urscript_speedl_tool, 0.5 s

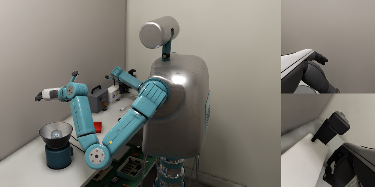R -92 842 1858, -2 100 1, 53 0 85, 0, tips 15 40 105, 19 54 108, 7 45 62. L -386 562 1188, -22 54 81, 97 1 26, 96, tips 15 12 123, 21 -106 124, 4 -106 125. Base. Camera 878, 1 41 91, 100 -4 0

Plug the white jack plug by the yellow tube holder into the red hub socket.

speedl(in_tool([0.012, -0.001, 0.002, 0.00, 0.00, 0.00]), a=5) # right
rq_move(255) # right
set_thumb([0.000, 0.000, 0.000]) # right
set_index([0.000, 0.000, 0.000]) # right
set_middle([0.000, 0.000, 0.000]) # right
speedl(in_tool([0.000, 0.000, 0.000, 0.00, 0.00, 0.00]), a=5) # left
rq_move(0) # left
set_thumb([0.000, 0.000, 0.000]) # left
set_index([0.000, 0.000, 0.000]) # left
set_middle([0.000, 0.000, 0.000]) # left
set_base([0.000, 0.000, 0.000])
